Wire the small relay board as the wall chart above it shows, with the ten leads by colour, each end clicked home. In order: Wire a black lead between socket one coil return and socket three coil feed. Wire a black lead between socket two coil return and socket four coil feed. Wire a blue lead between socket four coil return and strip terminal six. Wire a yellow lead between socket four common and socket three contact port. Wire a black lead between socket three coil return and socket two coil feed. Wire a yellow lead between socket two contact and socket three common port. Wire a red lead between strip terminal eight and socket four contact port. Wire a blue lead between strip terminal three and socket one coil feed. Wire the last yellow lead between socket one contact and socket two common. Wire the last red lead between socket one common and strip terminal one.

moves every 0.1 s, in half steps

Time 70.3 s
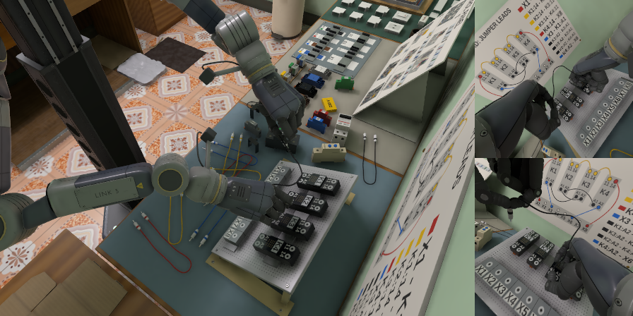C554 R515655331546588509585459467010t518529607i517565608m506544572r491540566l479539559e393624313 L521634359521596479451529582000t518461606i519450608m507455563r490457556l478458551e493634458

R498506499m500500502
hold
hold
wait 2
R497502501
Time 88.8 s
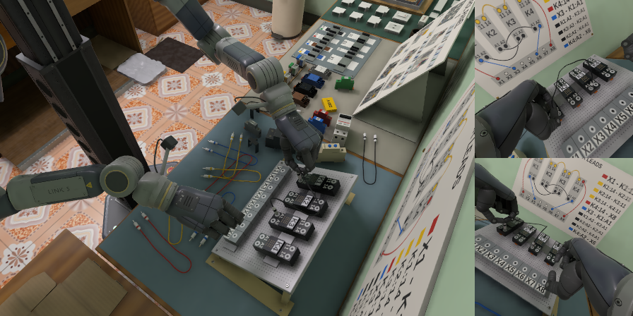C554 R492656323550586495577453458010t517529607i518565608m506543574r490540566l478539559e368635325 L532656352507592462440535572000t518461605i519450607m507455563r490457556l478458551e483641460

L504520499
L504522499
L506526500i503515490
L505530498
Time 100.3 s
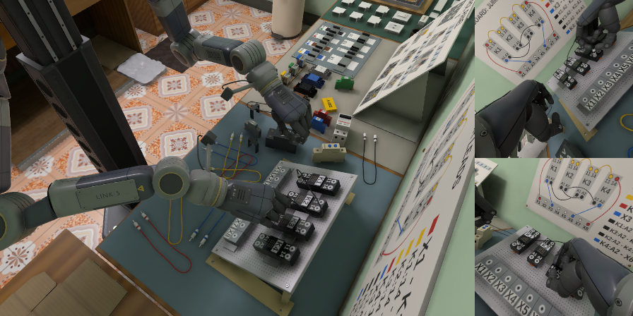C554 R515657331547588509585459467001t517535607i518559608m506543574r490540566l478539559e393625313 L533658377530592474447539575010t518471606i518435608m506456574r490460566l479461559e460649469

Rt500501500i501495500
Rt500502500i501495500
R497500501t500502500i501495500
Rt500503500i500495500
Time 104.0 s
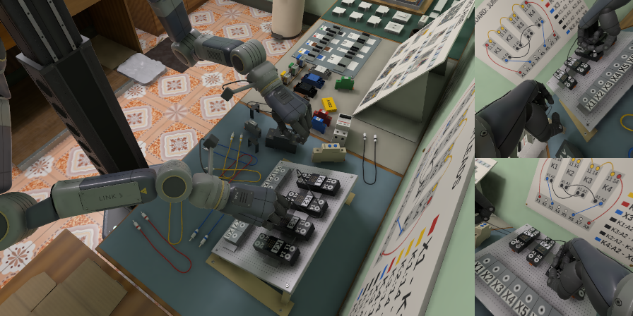C554 R516659330547588509585458467000t517535607i520549603m506543571r490541562l479539556e394625313 L533658377530592474447539575010t518471606i518435608m506456574r490460566l479461559e461649469

hold
R498510499t502510495i500497502m500500498r500500499l500501499
R497504501
R496498501
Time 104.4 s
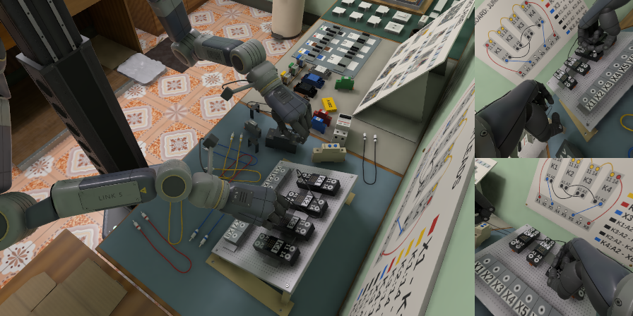C554 R516659330547588509585458467000t517536608i520549604m506543569r490541562l479540556e394625313 L533658377530592474447539575010t518471606i518435608m506456574r490460566l479461559e461649469

R497496501t502507496i500501502m500500501
R497498501t501500498i499508503m500500502r500500502l500500502
Rt501495500i498514503m500500505r500500505
Rt500493499i498513502m500500505
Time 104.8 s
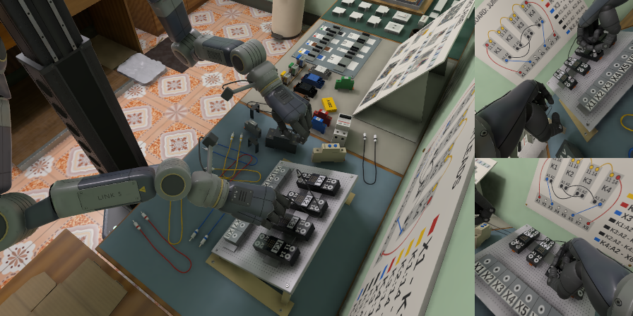C554 R516658330546588509585459467000t518536606i519556607m506543571r490541563l478540557e393625313 L533658377530592474447539575010t518471606i518435608m506456574r490460566l479461559e461649469

Ri498509501m500500502r500500502l500500502
Rt500497500i499503500m500500501r500500501
hold
R496496499l500499501
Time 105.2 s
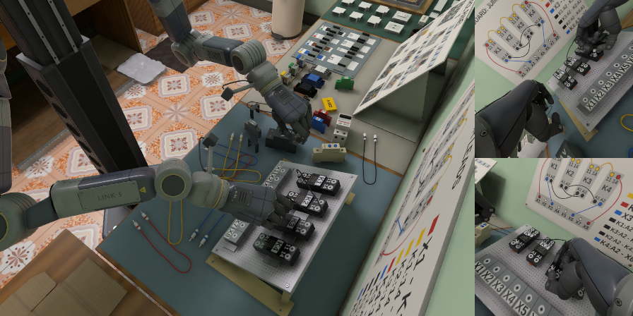C554 R516658330546588509585459467009t518530607i518564608m506543574r490541566l478540559e393625313 L533658377530592474447539575010t518471606i518435608m506456574r490460566l479461559e461649469

R489488490
R480478480
R472466477
R467456480l501500500
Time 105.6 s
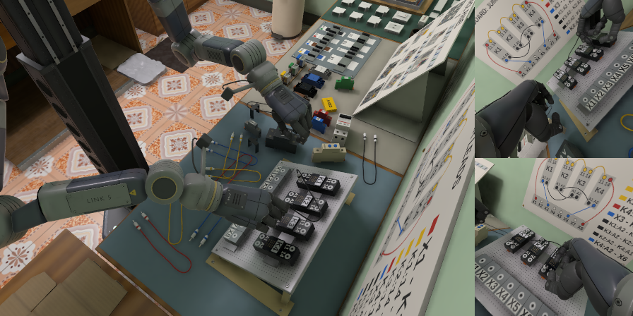C554 R512654326547588509585458467009t518530607i518564608m506543574r490540566l478539559e390622310 L533658377530592474447539575010t518471606i518435608m506456574r490460566l479461559e461649469

R457444484e465458468
R450432491e461450467
R451432493
R456438493
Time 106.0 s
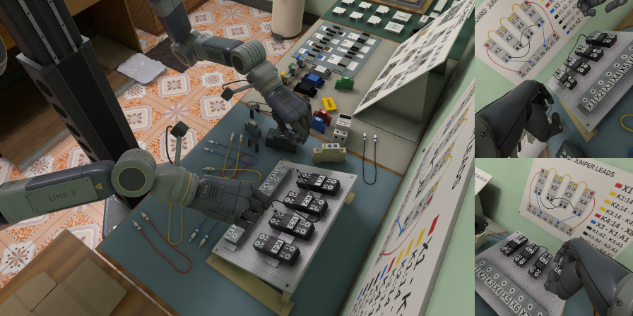C554 R503641324547588509585458467009t518530607i518564608m506543574r490540566l479539559e381613304 L533658377530592474447539575010t518471606i518435608m506456574r490460566l479461559e461649469

R466452494
R477468498
R489484500
hold
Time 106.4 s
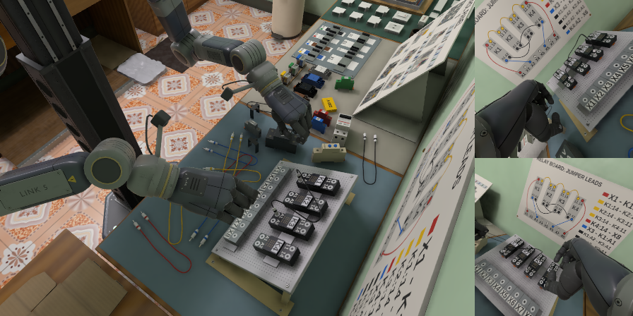C554 R497633322546588509585459467009t518530607i518564608m506543574r490540566l479539559e377608302 L533658377530592474447539575010t518471606i518435608m506456574r490460566l479461559e461649469

R499498502
hold
R497500503 L501498503500498500500t500499500
R483506511503500503500 L516492504499492504500t500497499i500503499
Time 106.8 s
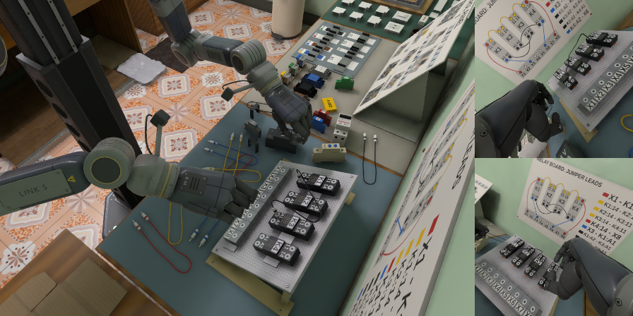C554 R497633323546588509585459467009t518530607i518564608m506543574r490540566l479539559e376608302 L533657377530592475445538574010t518470606i518435608m506456574r490460566l479461559e461649469

R468516518507500509500 L537484505497484509500t500498500i500502500
R450526527512498515500e473488499 L554478503495476513500t500497499i500503499m500500499
R438532535512498519500e465484498 L567474503496470516500t500494498i501505498m500500497r500500497l501499498
R430536541514498520500e463486502 L573478505496470518500t500500499i500501500m499500500r500501500l500499500
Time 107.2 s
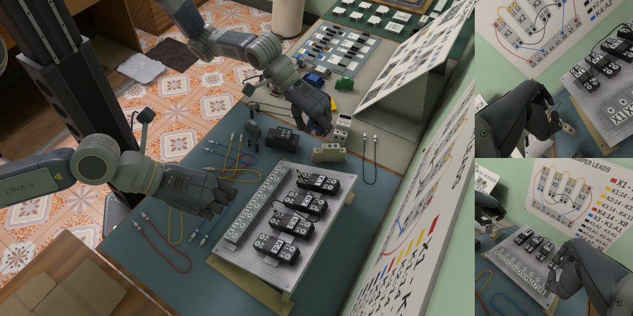C554 R485639329536592517589472465009t518530607i518564608m506543574r490540566l479539559e370607302 L546653378525594477429533562003t518466605i518439606m507456572r490460565l479461558e474645468

R427536542516498521500 L576484506494470517500t500497499i500504499m500500499r500500498l500499499
R428536540515498523500 L576490506494468517500t500504502i500498502m500500502r500500502l500500502
R431536539513498522500 L577494504495468515500i500498501
R436534536512498519500e468490506 L579498505496468516500
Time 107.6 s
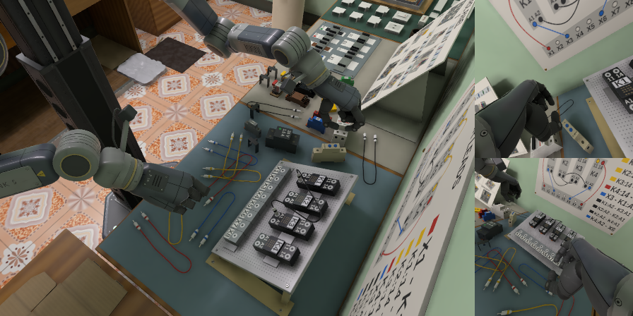C554 R470648338521594527593490464009t518530607i518564608m506543574r490540566l479539559e362605304 L563652379517596478413525542006t518468606i518438608m506456574r490460566l479461560e487638463

R446528532511498517500e473490503 L579502505496468518500
R460520524509500512500e482490502 L573508505494468517500
R473514516505500508500e489494500 L566518505495468515500
R487506508 L561532507495468515500
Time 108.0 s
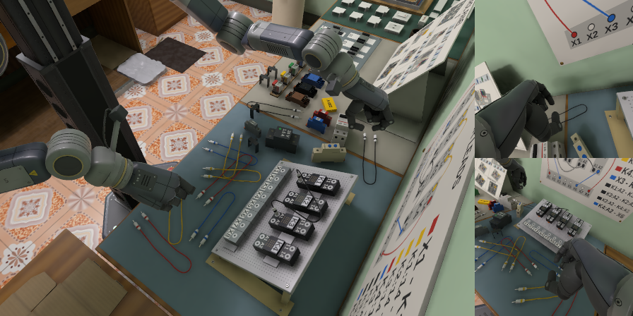C554 R462652342514593533593499464009t518530607i518564608m506543574r490540566l479539559e357604305 L579655380510597478403514518007t518469607i518437608m506456574r490460566l479461560e497630455

L556544505496470518500
L547550504496472516500
L539550504495472513500
L528542504497478509500
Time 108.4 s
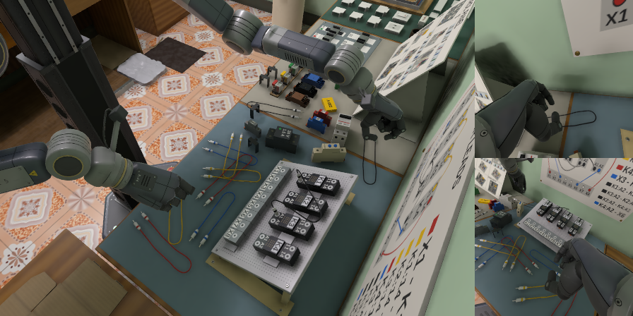C554 R462652342513594533593499464009t518530607i518564608m506543574r490540566l479539559e357604305 L588666380502597476400502497007t518469607i518437608m506456574r490460566l479461560e502625447

L518528504498486506500
L507512505499492502500
L499502502
L497498501500500500500
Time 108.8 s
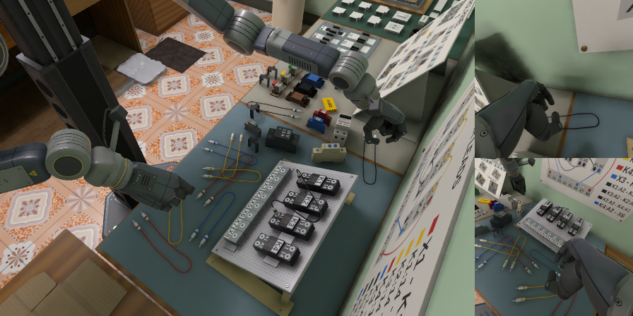C554 R461652342513594533593499464009t518530607i518564608m506543574r490540566l479539559e357604305 L590668381502597475400500492007t518469607i518437608m506456574r490460566l479461560e503623444

hold
hold
L499518502
L501540503
L501552503
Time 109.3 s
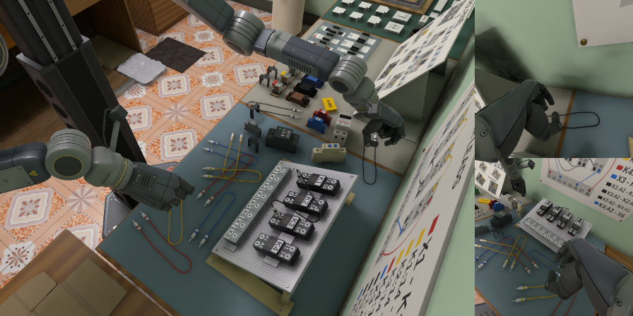C554 R461652342513594533593499464009t518530607i518564608m506543574r490540566l479539559e357604305 L590673381502597475400500492007t518469607i518437608m506456574r490460566l479461560e503623443

L499550502
L497544501
L499534502
L499524502
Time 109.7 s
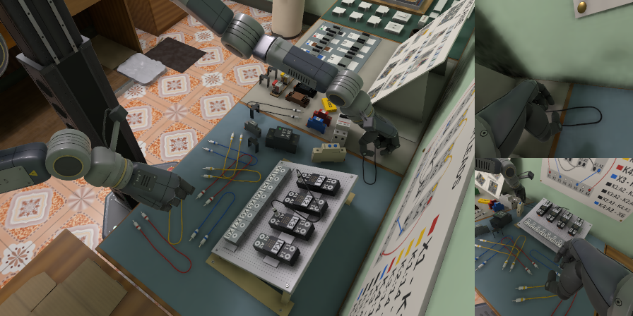C554 R462652342513594533593499464009t518530607i518564608m506543574r490540566l479539559e357604305 L591683381502597475400500493007t518469607i518437608m506456574r490460566l479461560e502624441

L499516502
L499512502
L497510501
L497506501
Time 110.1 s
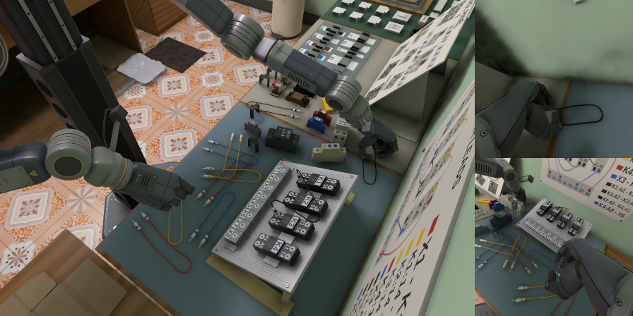C554 R461652342513594533593499464009t518530607i518564608m506543574r490540566l479539559e357604305 L591686381502597475400500493007t518469606i518437608m506456574r490460566l479461560e502623440

hold
R499500502
Lt500496500i500504500
Lt500495500i500505500
hold
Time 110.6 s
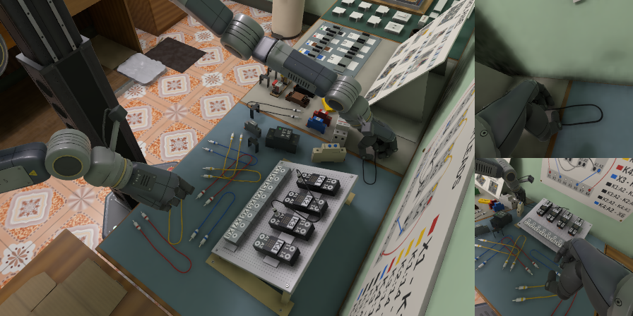C554 R461652342513594533593499464009t518530607i518564608m506543574r490540566l479539559e357604305 L591686381502597475400500493003t518466606i518440608m506456574r490460566l479461560e502623440

Li501505500
L497504503i501505500
hold
Lt499498500i500504500
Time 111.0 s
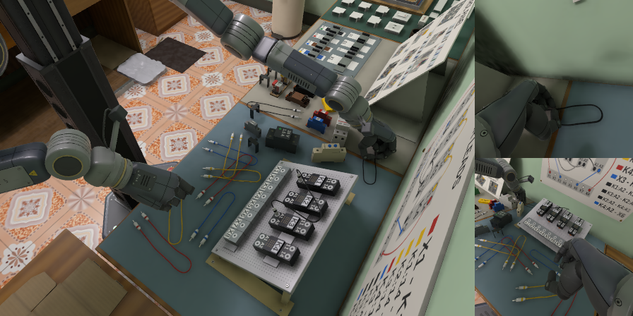C554 R461652342513594533593499464009t518530607i518564608m506543574r490540566l479539559e357604305 L591686381502597475400500493000t518464606i519446607m506456574r490460566l479461560e502623440

Lt500497501i500503501
hold
Lt500497501i500503500
Lt500496500i501505499
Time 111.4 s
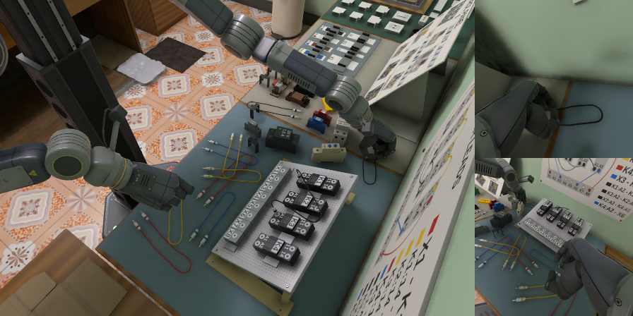C554 R461652342513594533593499464009t518530607i518564608m506543574r490540566l479539559e357604305 L591686381502597475400500493000t518461606i519449608m506456574r490460566l479461560e502623440

hold
Lt499496500i500501499
Lt499498499i500503498r500500499l500500499
Lt500496497i501505496m500500497r500500497l500500497
hold
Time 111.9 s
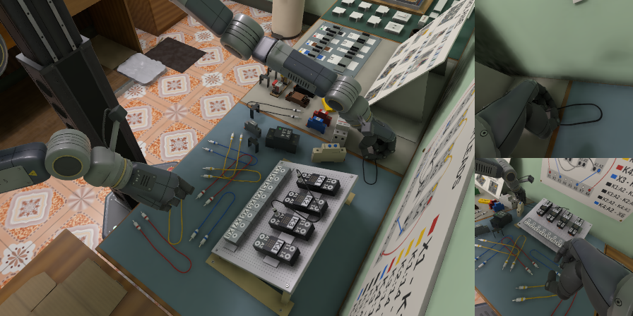C554 R461652342513594533593499464009t518530607i518564608m506543574r490540566l479539559e357604305 L591686381502597475400500493000t518460606i520449608m506456572r490460564l479461558e502623440

Li501505497m500500497r500500497
Lm500500497r500500497l501499498
Lm500500497l501499498
Lm500500497r500500497l501499498
Lm500500497r500500497l500500498
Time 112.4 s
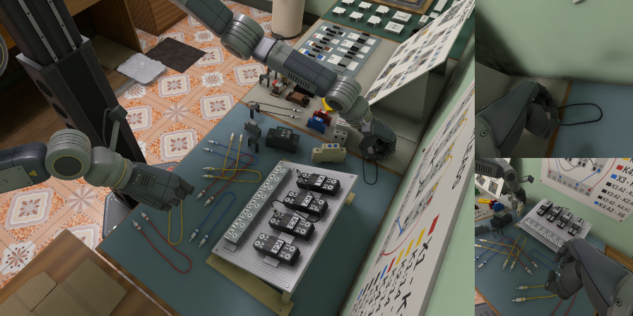C554 R461652342513594533593499464009t518530607i518564608m506543574r490540566l479539559e357604305 L591686381502597475400500493000t518461606i520449608m506456568r490460561l479460555e502623440

L497502503m500500497l500500498
L497494503m500500497r500499498l500500498
L497484503m500499498l500499498e505494508
L497472501
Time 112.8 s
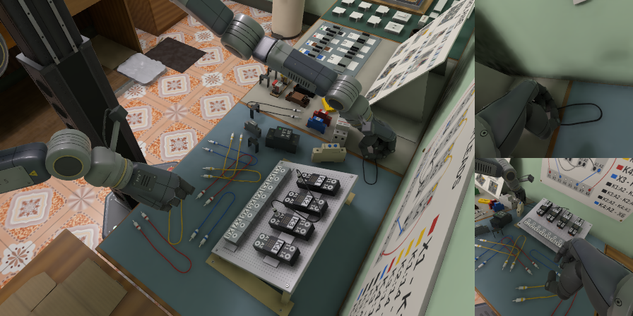C554 R462652342513594533593499464009t518530607i518564608m506543574r490540566l479539559e357604305 L591685381502597475400500493000t518461606i520449608m507456565r490459558l479459553e502623441

L497462501t499497499i500503498m500500501r499499500l500500501
L497446501500502500500m500501502r499499501
L499426502500506500500m500501503r500500502
L497408501497510501500t500497499
